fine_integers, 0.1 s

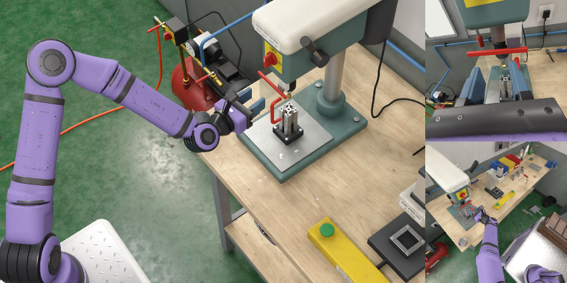R 257 -767 1185, 12 -99 -7, -99 -12 2, 40. Camera -591 -168 2462, 51 -28 -81, -57 -82 -9
25705,-76654,118451,13592,-11782,12485,4044

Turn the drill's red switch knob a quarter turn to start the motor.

26097,-76674,123261,12848,-11894,12264,4044
